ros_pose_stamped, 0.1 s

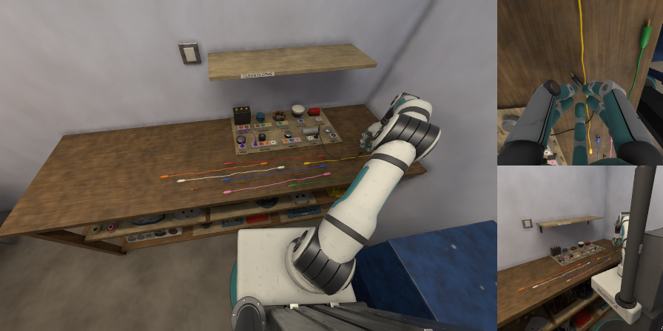R 585 -460 72, -2 1 -100, -61 79 2, 22, tips 0 -19 147, 19 -6 146, 11 15 146, -11 15 146, -19 -6 147. Base. Camera 15 182 724, 58 -2 -81, -3 -100 0
pose: {position: {x: 0.5847, y: -0.4598, z: 0.0719}, orientation: {x: 0.325, y: -0.946, z: -0.009, w: 0.005}}
gripper: {position: 0.0217}
thumb: {thumb_x: 0.0000, thumb_y: -0.0192, thumb_z: 0.1467}
index: {index_x: 0.0189, index_y: -0.0061, index_z: 0.1464}
middle: {middle_x: 0.0109, middle_y: 0.0149, middle_z: 0.1464}
ring: {ring_x: -0.0111, ring_y: 0.0152, ring_z: 0.1462}
little: {little_x: -0.0187, little_y: -0.0060, little_z: 0.1467}
base: {forward: 0.0000, left: 0.0000, turn_left: 0.000}

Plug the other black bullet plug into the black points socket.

pose: {position: {x: 0.5848, y: -0.4598, z: 0.0721}, orientation: {x: 0.324, y: -0.946, z: -0.009, w: 0.005}}
gripper: {position: 0.0348}
thumb: {thumb_x: 0.0000, thumb_y: -0.0322, thumb_z: 0.1457}
index: {index_x: 0.0209, index_y: -0.0071, index_z: 0.1464}
middle: {middle_x: 0.0129, middle_y: 0.0179, middle_z: 0.1464}
ring: {ring_x: -0.0131, ring_y: 0.0182, ring_z: 0.1462}
little: {little_x: -0.0217, little_y: -0.0071, little_z: 0.1467}
base: {forward: 0.0002, left: 0.0000, turn_left: 0.000}
